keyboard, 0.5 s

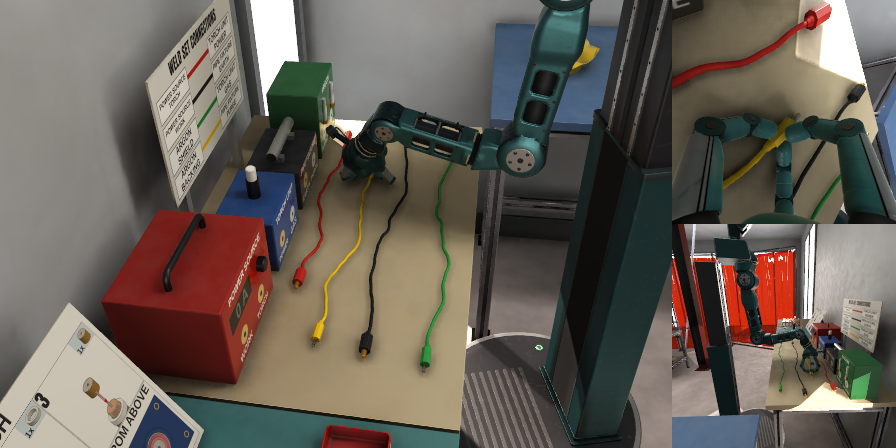R 33 934 1360, 14 78 61, 93 -32 18, 14, tips 0 -18 136, 9 5 134, -15 9 136. Base. Camera 943, -3 62 78, 100 5 0

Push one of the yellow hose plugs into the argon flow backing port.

> d1 r26 w5 q4 x14 thumb 0 1 -1 index -1 0 1 middle 2 -2 -2
